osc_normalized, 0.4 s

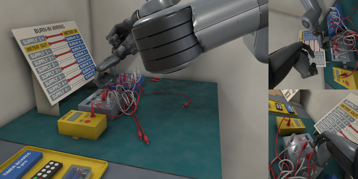R 623 -89 90, -2 10 -99, 82 57 4, 4, tips 17 32 108, 25 60 109, 6 44 73, -13 40 66. L 546 17 259, 56 31 -77, -60 80 -11, 7, tips 17 -30 108, 25 -63 109, 6 -44 75, -13 -40 66. Base. Camera 252 762 424, 26 -90 -35, -96 -28 0

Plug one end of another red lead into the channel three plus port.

[-0.003, 0.000, 0.000, -0.052, -0.063, 0.002, 0.92, 0.000, 0.000, 0.000, 0.000, 0.000, 0.000, 0.000, -0.004, 0.010, 0.000, 0.000, 0.000, 0.000, 0.000, 0.000, 0.000, 0.000, 0.000, 0.84, 0.000, 0.000, 0.000, 0.000, 0.000, 0.000, 0.000, 0.000, 0.000, 0.000, 0.000, 0.000, 0.000, 0.000, 0.000]
